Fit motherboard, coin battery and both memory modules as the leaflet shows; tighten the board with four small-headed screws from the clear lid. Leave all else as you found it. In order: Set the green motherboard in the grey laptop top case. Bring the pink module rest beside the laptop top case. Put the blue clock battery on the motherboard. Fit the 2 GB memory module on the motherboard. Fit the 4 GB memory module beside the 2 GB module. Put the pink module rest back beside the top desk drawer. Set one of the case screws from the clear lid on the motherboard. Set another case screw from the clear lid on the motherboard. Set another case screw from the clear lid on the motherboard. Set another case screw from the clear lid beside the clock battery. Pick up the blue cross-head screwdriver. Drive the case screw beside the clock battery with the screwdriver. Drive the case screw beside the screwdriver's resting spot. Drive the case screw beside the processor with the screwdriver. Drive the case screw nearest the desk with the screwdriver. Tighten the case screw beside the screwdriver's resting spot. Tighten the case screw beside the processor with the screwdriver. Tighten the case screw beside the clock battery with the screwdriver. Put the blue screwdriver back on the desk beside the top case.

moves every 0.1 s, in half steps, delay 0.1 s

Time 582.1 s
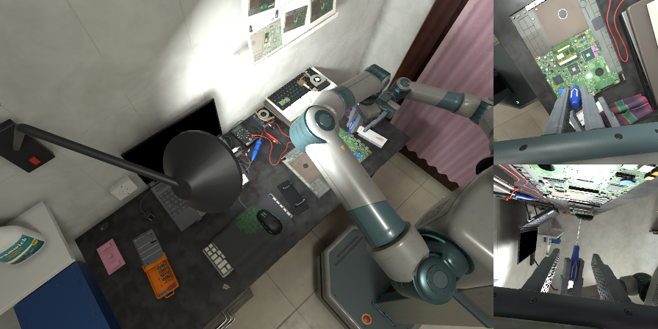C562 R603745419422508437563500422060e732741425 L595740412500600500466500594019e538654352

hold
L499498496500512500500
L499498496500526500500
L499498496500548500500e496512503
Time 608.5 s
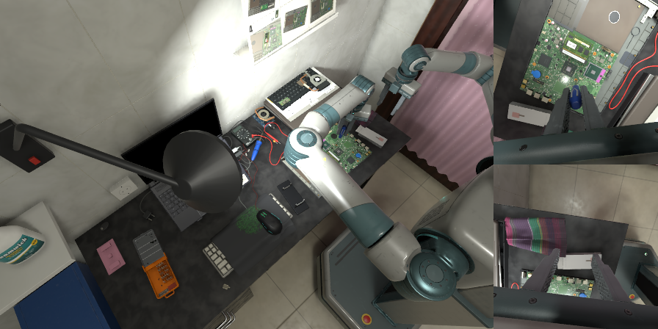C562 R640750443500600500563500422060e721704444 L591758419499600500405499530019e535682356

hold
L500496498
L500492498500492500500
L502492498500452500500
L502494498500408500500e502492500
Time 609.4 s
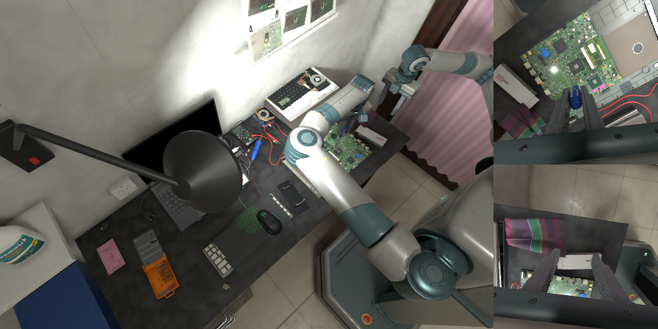C562 R640750443500600500563500422060e721705444 L591757419500600500407500465019e535681356

L500498500500364500500e507492505
L500498500500364500500
L500496500500364500500
L500498500500364500500e507494505
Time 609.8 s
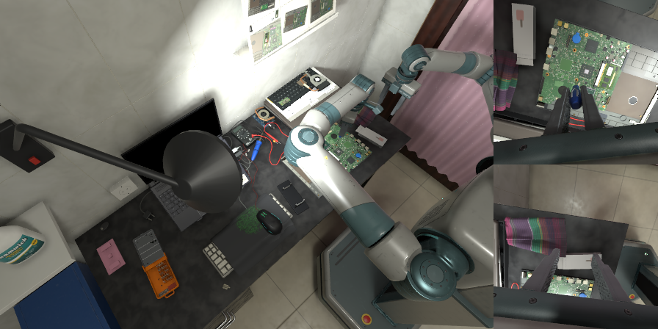C562 R640750443500600500563500422060e721704444 L591757420500600500465500406019e535680356

L500498500500364500500
L498498498500364502500
L498498498500364500500e504490501
L498498498500364500500
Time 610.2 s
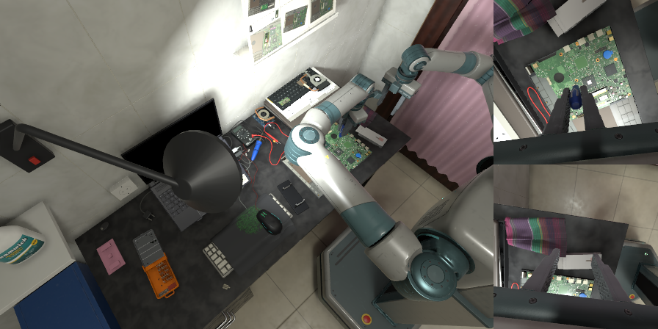C562 R640750443500600500563500422060e721704444 L591757420500600500547500412019e535679356

L498496498500364500500
L497498496500364500500e502490500
L497498496500364500500
L497498496500364500500
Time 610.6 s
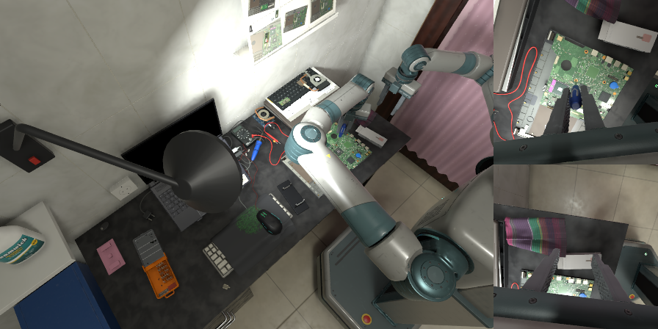C562 R640750443500600500563500422060e721705444 L591757420500600500597500477019e536676356

L499496496500364500500e504488501
L499498496500364500500
L499498496500364500500
L499498494500364500500e507486503
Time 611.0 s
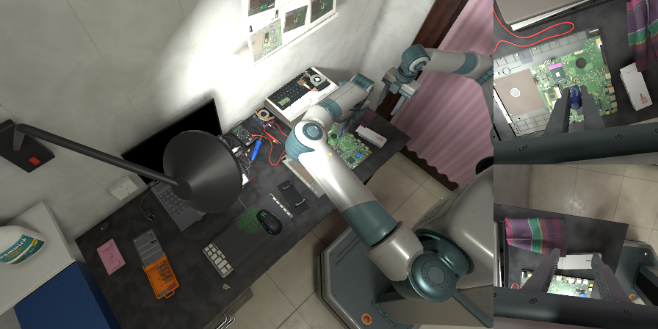C562 R639750443500600500563500422060e721704444 L590757420500600500581500558019e536674356

L499498494500364500500
L499496494500364500500
L501498496502368500500e509482503
L499498496500402500500
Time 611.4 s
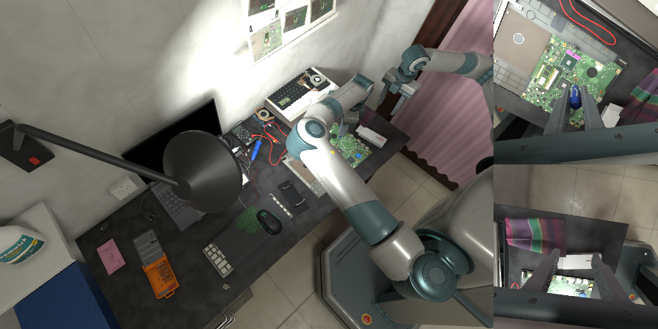C562 R640750443500600500563500422060e721704444 L590757419500600500510500600019e536671356

L499498496500448500500
hold
hold
hold
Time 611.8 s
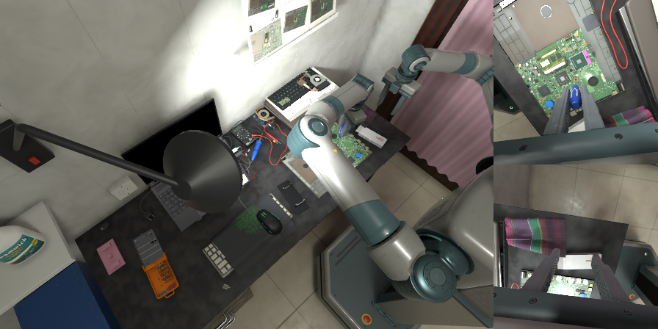C562 R640750443500600500563500422060e721704444 L590757419500600500467500594019e537668356

L501498496
L502500498502500502500
L502500498
hold
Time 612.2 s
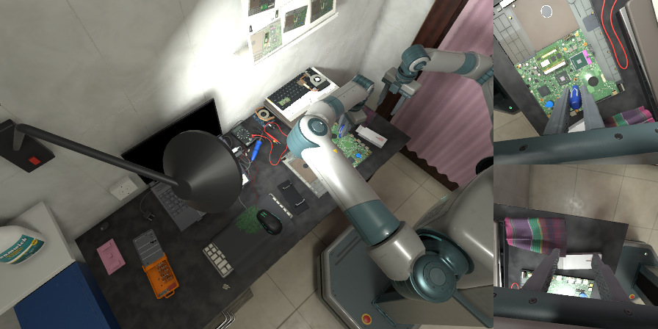C562 R639750443500600500563500422060e721704444 L590757419500600500467500594019e537668356

L499500496500500500500
hold
hold
hold
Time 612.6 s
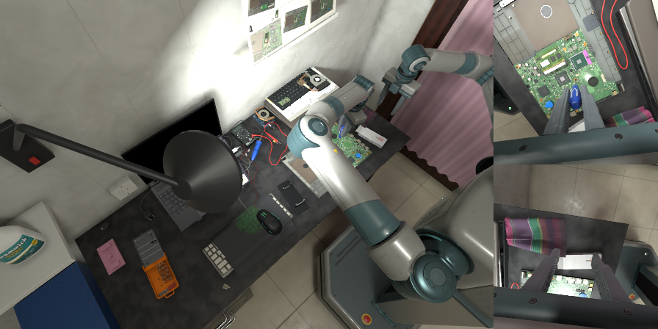C562 R639750443500600500563500422060e721704444 L590757419500600500467500594019e537668356

L500500498
hold
L500502498
hold
hold
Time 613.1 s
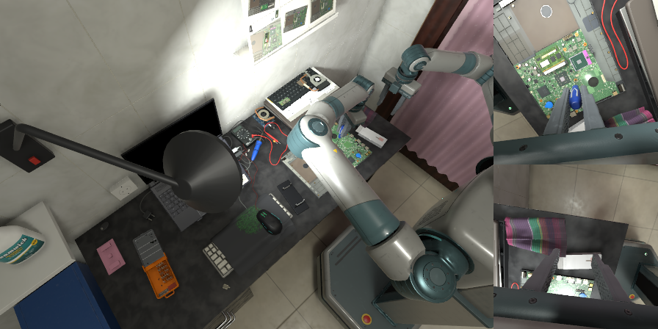C562 R640750443500600500563500422060e721704444 L590758419500600500467500594019e537669356

hold
L500502498500508500500
L500502498500546500500
L500504498500592500500
L500502500500624500500e494524499
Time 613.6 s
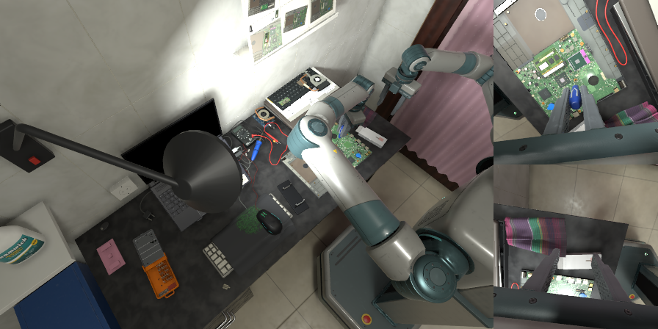C562 R640750443500600500563500422060e721704444 L590758419499600500482500598019e537669356

L500502500500634498500
L500502500500636498500e496522501
L500502500502636498500
L502502500502638500500
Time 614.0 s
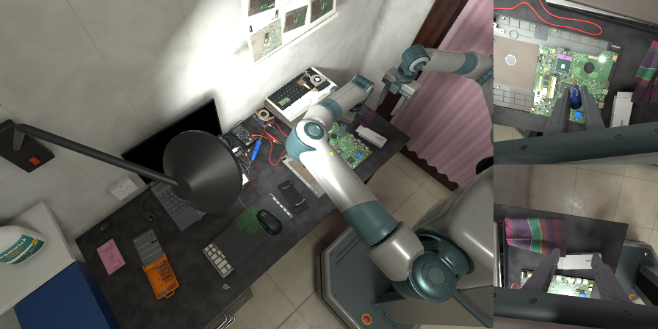C562 R639750443500600500563500422060e721705444 L590758420500600500560500580019e536673356

L502502500502638500500e501520504
L504502499500638500500
L504502499500638500500
L504502499500638500500e505516505
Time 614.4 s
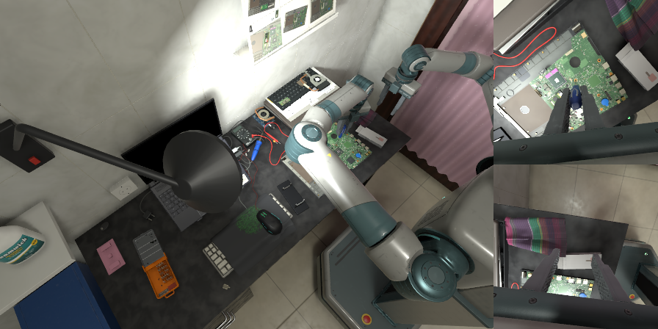C562 R640750443500600500563500422060e721704444 L591758420500600500600500508019e536676356

L504502497502638498500
L502502498502636498500
L504502497502636498500e500516502
L504502497500638498500
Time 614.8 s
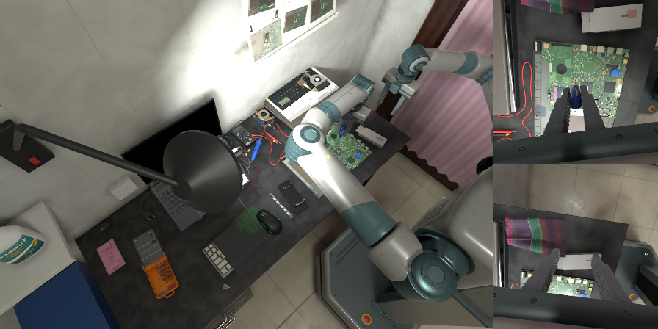C562 R639750443500600500563500422060e721704444 L591758420500600500572500430019e535678356

L504502497500638500500
L503502495502638498500e500514502
L501502496502638498500
L501502494502638498500
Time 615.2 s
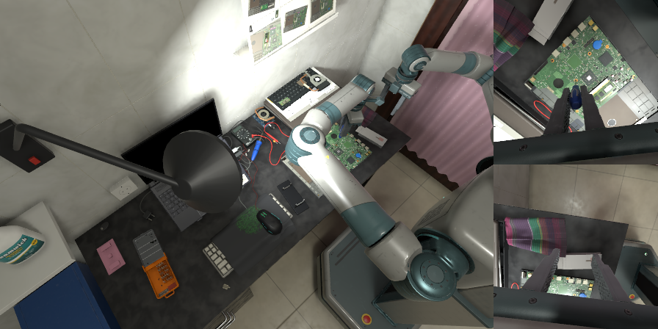C562 R640750443500600500563500422060e721704444 L591758420500600499495499400019e536680357

L499502496500636498500e500508500
L499502496500636498500
L499502496500638498500
L499502496502638500500e500512502
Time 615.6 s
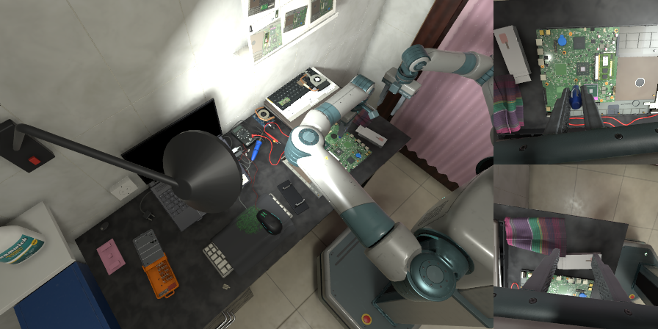C562 R640750443500600500563500422060e721705444 L591758419500600499422499438019e535681356

L499502496502638500500
L497502496500634498500
L500502498500600498500
L500502498e500506500
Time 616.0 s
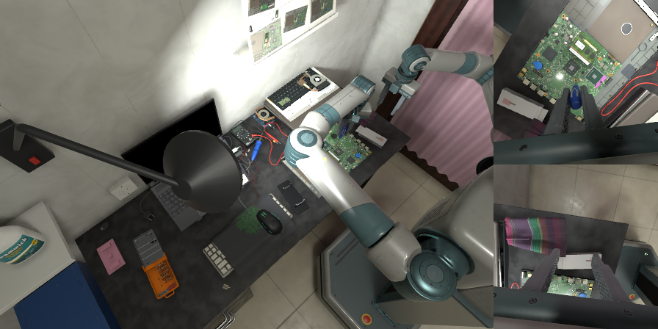C562 R640750443500600500563500422060e721704444 L591758419499600499401499516019e535682356

L500502498502518500500e500500500
hold
hold
L502500498500454500500
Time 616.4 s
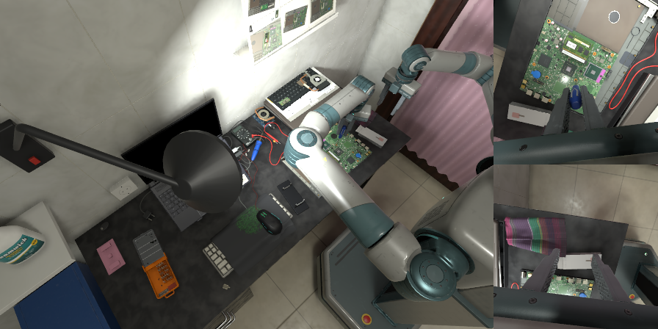C562 R640750443500600500563500422060e721704444 L591758419499600500405499530019e535682356

L502498498500406500500e505500503
L504498497502372500500
L502498498502366500500e502496502
L502498500502364500500
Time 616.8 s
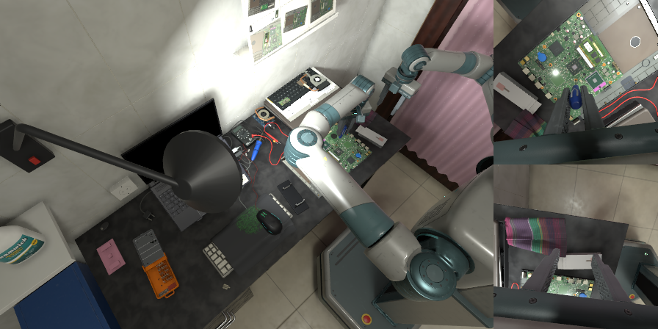C562 R639750443500600500563500422060e721704444 L591758419499600500403499474019e535682356

L502498500500364500500e504494501
L502498500500364500500
L502498500500364500500
L502498500500364500500e507492505
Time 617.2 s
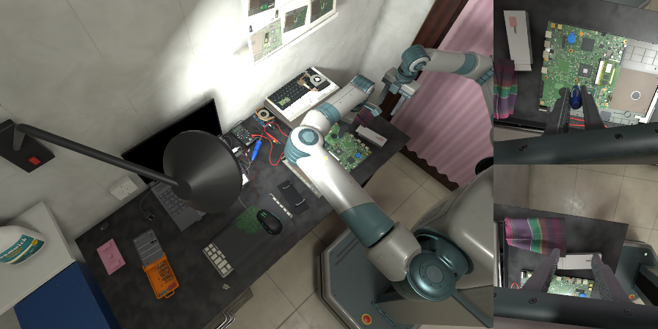C562 R640750443500600500563500422060e721705444 L591758419500600499455499411019e535681356

L500498500500364500500
L500498500502364500500
L500498500502364500500e502496502
L498498498500364500500
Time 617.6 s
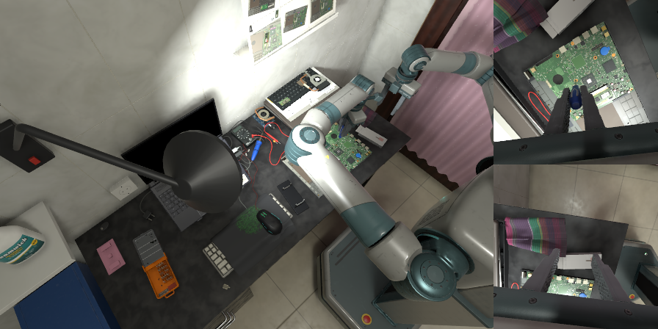C562 R639750443500600500563500422060e721704444 L591758420500600500538500407019e535679356

L498498498500364500500e502490500
L498498498500364500500
L498498498500364500500e504486501
L498498498500366500500
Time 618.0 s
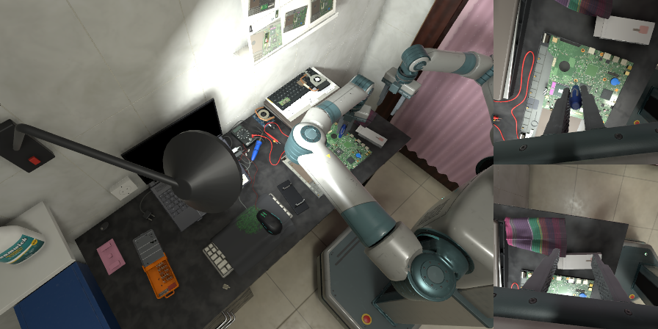C562 R640750443500600500563500422060e721705444 L591758420500600500595500467019e536677356

L499498496502366500500
L499498496502364500500e500490498
L499498496502364500500
L499498496500364500500
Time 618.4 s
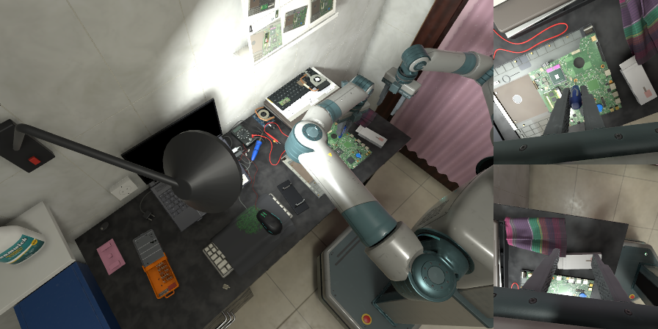C562 R640750443500600500563500422060e721704444 L590758420500600500587500549019e536675356

L499498496500364500500e507488503
L499498494502364498500
L499498494502364498500e507482503
L501498494502370500500
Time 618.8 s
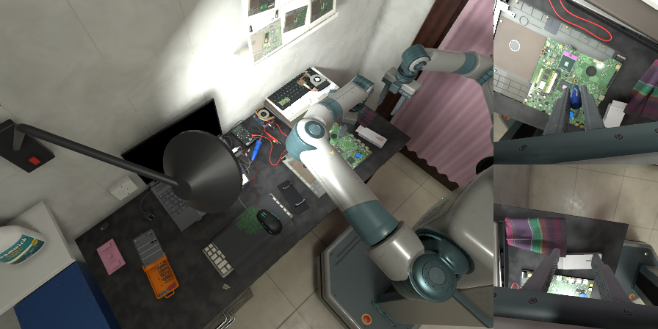C562 R640750443500600500563500422060e721704444 L590758419500600500521500598019e536672356

L502500498500440500500
L500502498500532500500
L500502500500602500500e498520502
L500502500500630498500
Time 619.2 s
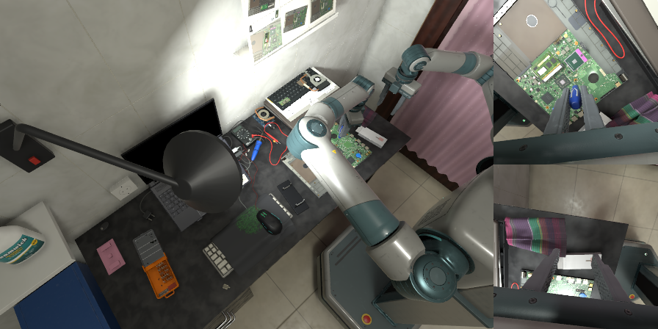C562 R640750443500600500563500422060e721704444 L590758419499600500498500600019e537670356

L500502500500636498500
L500502500500638498500e496524501
L500502500502638498500
L502502500502638500500
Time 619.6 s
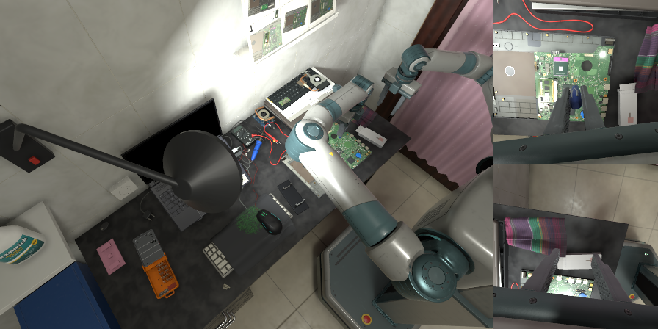C562 R639750443500600500563500422060e721704444 L590758420500600500573500569019e536673356

L502502500502638500500e498518500
L502502500502638500500
L502502500500638498500
L502502498500638500500e503516504
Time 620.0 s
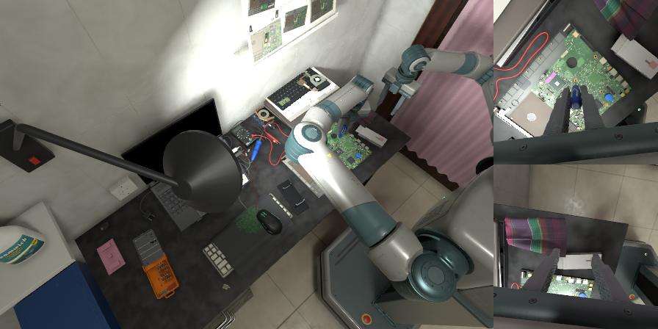C562 R640750443500600500563500422060e721705444 L591758420500600500600500491019e536676356

L504502497502638500500
L503502495502638500500
L501502496502638498500e498516500
L501502496500640498500
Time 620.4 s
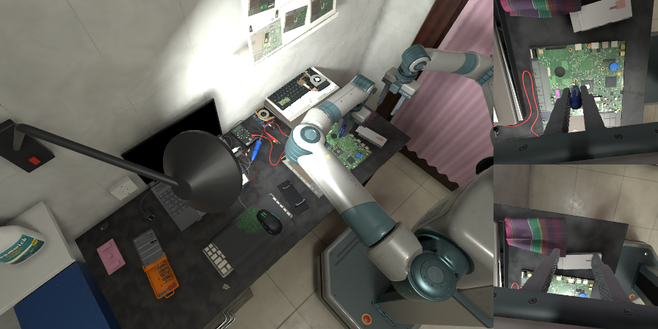C562 R640750443500600500563500422060e721704444 L591758420500600500559500419019e536678356

L501502496500640498500
L501502496500638500500e500512500
L501502496502638498500
L499502496502638498500
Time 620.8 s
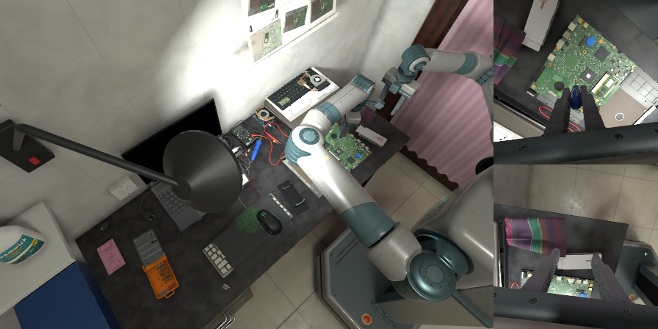C562 R640750443500600500563500422060e721705444 L591758419500600499478499402019e535680356

L499502496500638498500e500514502
L499502496500638498500
L499502496500638500500e500506500
L497502496502638498500
